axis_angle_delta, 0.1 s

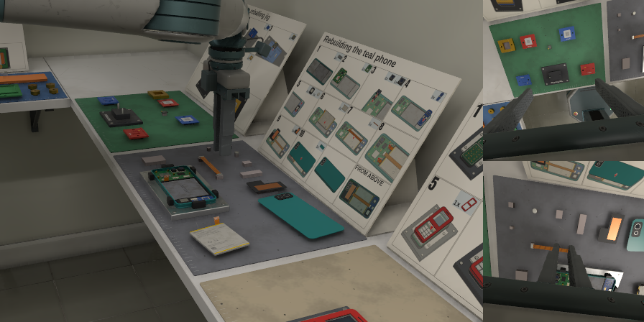R 653 -109 879, -1 0 -100, 3 -100 0, 18. L 555 247 1073, 0 0 -100, 0 -100 0, 128. Base. Camera 229 -1166 1314, 38 85 -38, 92 -39 4

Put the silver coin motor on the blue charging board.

right position: 4.4 4.7 -0.2; rotation: 0.18 -0.98 0.02 0.6
left position: 0.0 0.0 -0.1
base: 0.0 0.0 0.0
